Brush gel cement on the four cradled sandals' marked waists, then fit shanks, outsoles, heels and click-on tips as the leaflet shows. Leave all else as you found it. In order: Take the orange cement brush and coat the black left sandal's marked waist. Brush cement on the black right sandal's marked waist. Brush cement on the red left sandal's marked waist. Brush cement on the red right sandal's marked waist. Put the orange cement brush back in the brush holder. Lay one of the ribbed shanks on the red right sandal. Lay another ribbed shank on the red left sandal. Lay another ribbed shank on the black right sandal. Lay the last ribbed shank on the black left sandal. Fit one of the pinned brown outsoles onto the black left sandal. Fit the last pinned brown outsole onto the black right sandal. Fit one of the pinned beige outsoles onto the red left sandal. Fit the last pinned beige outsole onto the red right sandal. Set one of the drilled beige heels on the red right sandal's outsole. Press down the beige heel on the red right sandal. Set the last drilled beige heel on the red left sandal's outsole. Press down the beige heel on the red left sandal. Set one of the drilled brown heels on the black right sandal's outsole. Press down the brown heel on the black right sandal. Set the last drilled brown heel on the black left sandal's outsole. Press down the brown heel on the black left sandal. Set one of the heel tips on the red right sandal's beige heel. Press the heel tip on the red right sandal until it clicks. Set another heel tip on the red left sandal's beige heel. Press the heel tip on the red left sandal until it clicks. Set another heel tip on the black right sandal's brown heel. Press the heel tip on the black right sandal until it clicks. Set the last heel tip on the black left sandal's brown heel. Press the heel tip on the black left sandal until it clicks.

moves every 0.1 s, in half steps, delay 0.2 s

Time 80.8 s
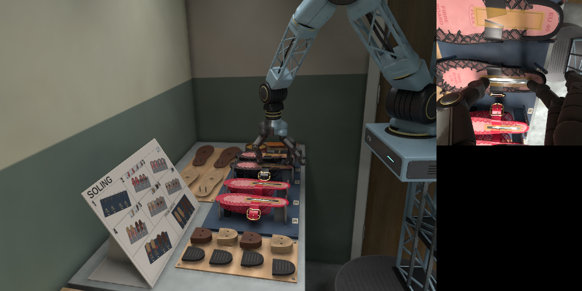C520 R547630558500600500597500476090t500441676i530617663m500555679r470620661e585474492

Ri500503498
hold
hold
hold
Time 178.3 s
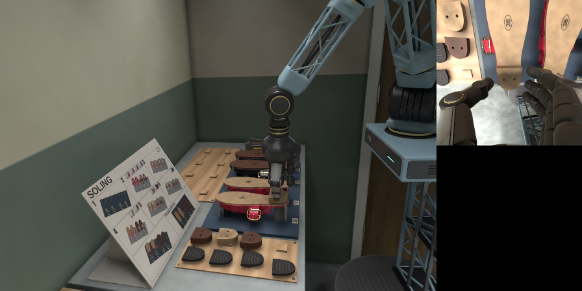C520 R539622484501600504530496595062t500456676i530541678m500542678r470541678e612464474

R496500502497496499500t500512500i500488500m500488500r500488500
R496500505497496499500t500512500i500488500m500488500r500489500
R494500506498496501500t500511500i500489500m500489500r500490500
R495500503t500510497i500495498m500494498r500496499
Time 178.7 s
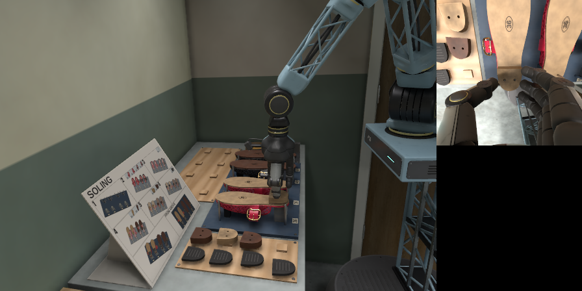C520 R539622484501600503529497596037t500469676i530528678m500529678r470528678e611464475

R495500503498498501500t500501500i500499499m500498499r500500501
R495500503497496499500t500501500i500498500m500498500r500498500
R493500504496496500500t500504499i500498500m500498500r500497500
R495500503496496502500t500519493i500490497m500490497r500490496
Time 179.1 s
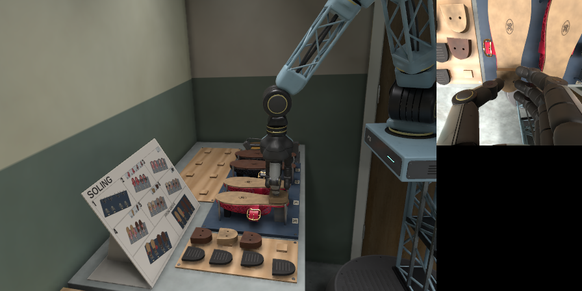C520 R538622485500600502527498596021t500477675i530521677m500521677r470522678e610464477

R495502503t500501501i500499500m500499500r500499500
R496506502498498501500t500503500i500498500m500497500r500497500
R497512504t500492504i500504502m500504502r500503502
R499520503r500502501
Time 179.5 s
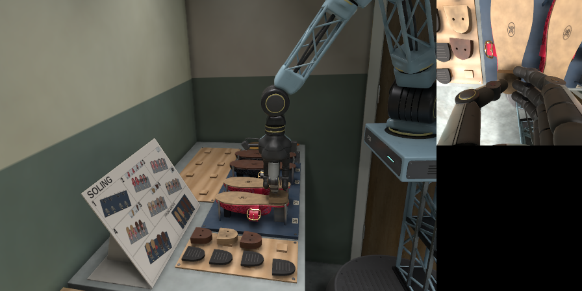C520 R536623485499600500525500597008t500485673i530516676m500516677r470517677e609464478

R500526500t500495502
R499534498500498500500m500504501r500503501
R500536500t500496501
R501538502t500495502m500504502r500503502
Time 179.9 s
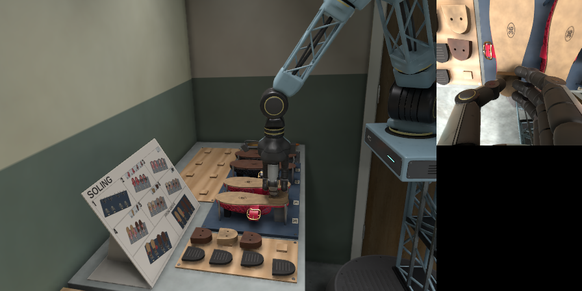C520 R536625485500600500524500597012t500482675i530519678m500517677r470517677e606465478

R503536501t500494502r500504502
Rt500493503m500505503
Rm500506503r500505503
Rt500497502i500499500m500503502r500503502
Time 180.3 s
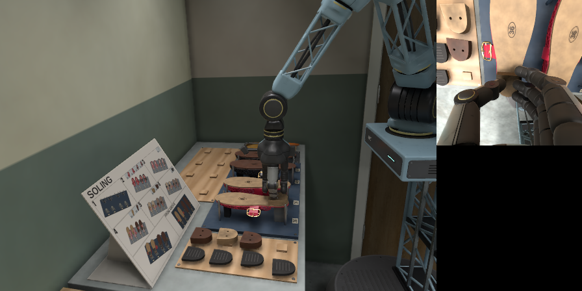C520 R536626485500600499523501597012t500481674i530519678m500517676r470517676e605466479

Rt500502500i500497499m500501501r500501501
R502534499t500506499i500495499m500498500r500498500
hold
Rt500507498i500497499
R503536501i500498499m500497500r500497500
hold
